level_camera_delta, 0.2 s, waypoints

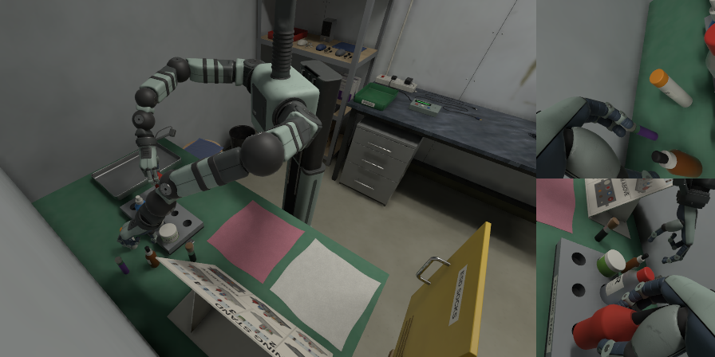R -369 654 683, 1 100 0, 16 0 -99, 32, tips 13 18 104, 20 63 105, 6 63 105, -9 36 47. L -338 667 426, 0 100 -1, 99 0 12, 52, tips 13 -8 104, 20 -72 105, 5 -72 105, -8 -34 55. Base. Camera 801, 3 68 73, 100 -4 0

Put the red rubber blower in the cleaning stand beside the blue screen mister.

R463501485500518501485t501508498i499496500m500496499r500500501 L500500500500500500499t500500500i500500500m500500500r500500499 B500500500
